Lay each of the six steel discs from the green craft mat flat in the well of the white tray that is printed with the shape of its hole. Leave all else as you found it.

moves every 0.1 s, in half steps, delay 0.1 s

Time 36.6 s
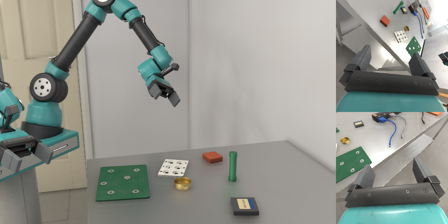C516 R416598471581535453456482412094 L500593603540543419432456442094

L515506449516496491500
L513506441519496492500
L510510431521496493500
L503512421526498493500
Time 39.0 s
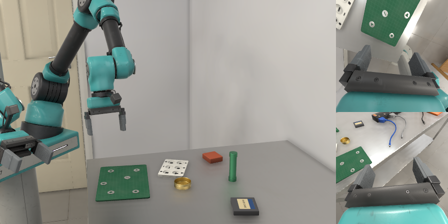C516 R416598471581535453456482412094 L451600532508597478407500463094

L500504500500500500461
L501508497
L503516496
L503526494
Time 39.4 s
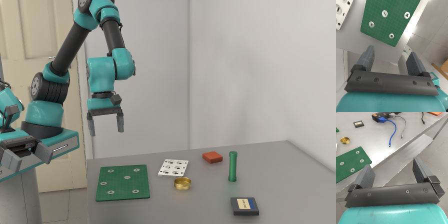C516 R416598471581535453456482412094 L451602531508597478407500463070

L504538491
L504546491
L503540494
L502530495
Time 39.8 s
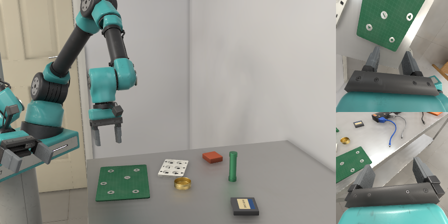C516 R416598471581535453456482412094 L452611530508597478407500463055

L502520495
L503510496
L502504499
hold
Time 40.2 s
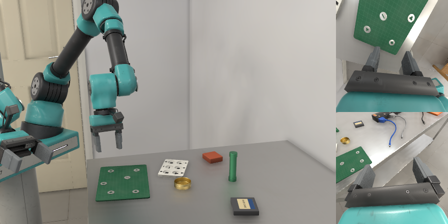C516 R416598471581535453456482412094 L453614529508597478407500463055

L500502500
hold
hold
hold
L501504497499500498472
